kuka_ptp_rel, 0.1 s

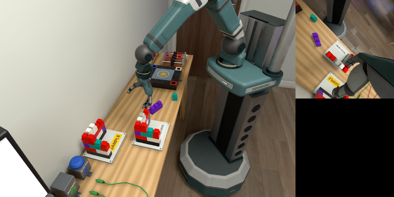R joints -7 29 100 43 -136, 604 31 263, 58 -35 -73, -55 50 -67, 85, tips 15 4 124, 21 104 123, 4 105 124. Torso joints 707. Base. Camera 765 744 845, -23 -74 -63, -94 34 -6

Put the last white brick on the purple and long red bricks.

PTP_REL {A1 -0.05, A2 -3.36, A3 1.67, A4 -0.98, A5 0.04}
GRIP(70.6)
